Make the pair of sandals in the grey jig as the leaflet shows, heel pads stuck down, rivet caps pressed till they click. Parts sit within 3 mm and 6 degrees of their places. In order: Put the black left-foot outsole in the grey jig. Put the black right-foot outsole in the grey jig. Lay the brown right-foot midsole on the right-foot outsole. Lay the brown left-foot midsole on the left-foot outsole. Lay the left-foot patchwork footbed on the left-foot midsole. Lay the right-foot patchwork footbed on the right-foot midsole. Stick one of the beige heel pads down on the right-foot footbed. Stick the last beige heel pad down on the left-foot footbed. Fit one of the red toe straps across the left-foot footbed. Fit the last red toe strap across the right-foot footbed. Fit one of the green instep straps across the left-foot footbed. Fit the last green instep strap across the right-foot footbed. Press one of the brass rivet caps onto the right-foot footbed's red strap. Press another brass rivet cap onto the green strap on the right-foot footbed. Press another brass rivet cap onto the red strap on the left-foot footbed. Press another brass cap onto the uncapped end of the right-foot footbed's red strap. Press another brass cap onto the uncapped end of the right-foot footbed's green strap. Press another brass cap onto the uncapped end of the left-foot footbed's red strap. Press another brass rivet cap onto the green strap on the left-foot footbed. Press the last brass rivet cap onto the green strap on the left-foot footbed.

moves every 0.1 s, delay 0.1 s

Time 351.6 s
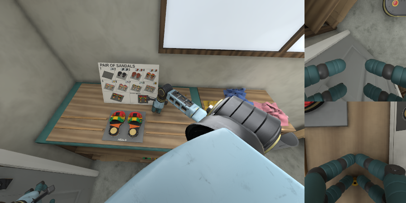C553 R505671358472596502507500600000t518494630i519507631m481510631r481489631e568611296 L392652236489598513563517424022t519519609i519481609m481481609r481519609e452618178 E460553

R503498499501500514500
R503498499501500514500
R503498499501500514500
R504498499501500514500
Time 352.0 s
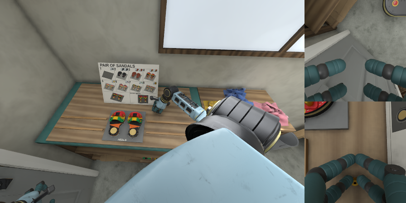C553 R505670358459591503506500600000t518494630i519507631m481510631r481489631e570611293 L392652236489598513563517424022t519519609i519481609m481481609r481519609e452618178 E460553

R504499499501500514500
R503499499502500514500
R503499499502500514500
R504499499501501514500
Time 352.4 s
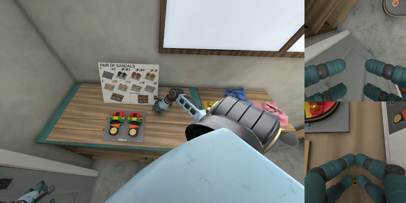C553 R506670358444583504506499600000t518494630i519507631m481510631r481489631e572612288 L392652236489598513563517424022t519519609i519481609m481481609r481519609e452618178 E460553

R504499499501500514500
R504499499501500514500
R503499499501500514500
R503500499501500514500
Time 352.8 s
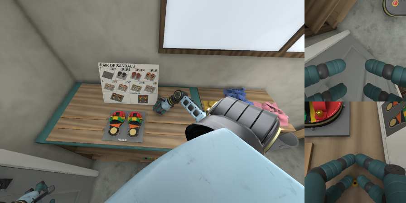C553 R506669358432573505506500600000t518494630i519507631m481510631r481489631e572612285 L392652236489598513563517424022t519519609i519481609m481481609r481519609e452618178 E460553

R503500499501500514500
R503500499501500514500
R503500499501500514500
R503500499501500514500
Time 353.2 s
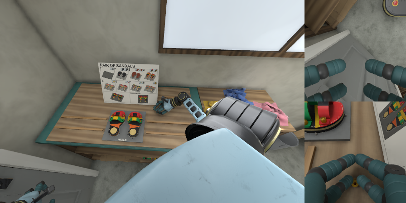C553 R507669358421561505506500600000t518494630i519507631m481510631r481489631e570614284 L392652236489598513563517424022t519519609i519481609m481481609r481519609e452618178 E460553

R503500499501500514500
R503500499502501513500
R503500499501500514500
R503500499501500514500
